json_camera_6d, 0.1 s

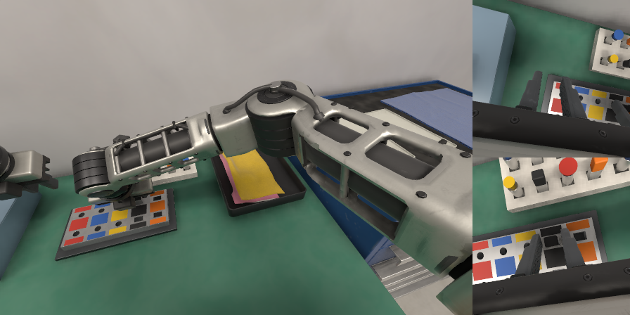R -246 90 530, -16 31 94, 96 -19 22, 29. L -418 60 466, -15 36 92, 96 -19 23, 28. Base. Head -20 40. Camera 466, 0 -77 -64
{"right": {"position": [-0.246, 0.090, 0.530], "rotation": [-0.248, -0.932, 0.266, 0.956, -0.191, 0.222], "gripper": 0.029}, "left": {"position": [-0.418, 0.060, 0.466], "rotation": [-0.253, -0.914, 0.317, 0.956, -0.186, 0.226], "gripper": 0.028}, "base": [0.000, 0.000, 0.000], "head": [-0.350, 0.698]}

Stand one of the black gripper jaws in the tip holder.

{"right": {"position": [-0.246, 0.089, 0.530], "rotation": [-0.248, -0.931, 0.267, 0.956, -0.191, 0.223], "gripper": 0.029}, "left": {"position": [-0.418, 0.060, 0.466], "rotation": [-0.253, -0.914, 0.317, 0.956, -0.186, 0.226], "gripper": 0.028}, "base": [0.000, 0.000, 0.000], "head": [-0.350, 0.698]}
